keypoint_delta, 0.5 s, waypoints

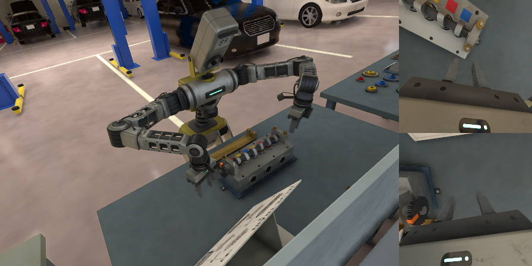R -66 638 542, 0 100 0, -66 0 -75, 50. L 334 576 778, -11 99 9, 66 0 75, 31. Base. Camera 758, -8 57 82, 99 14 0

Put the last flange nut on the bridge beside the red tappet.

R500500500500500500500500500 L545528466447497497501497473
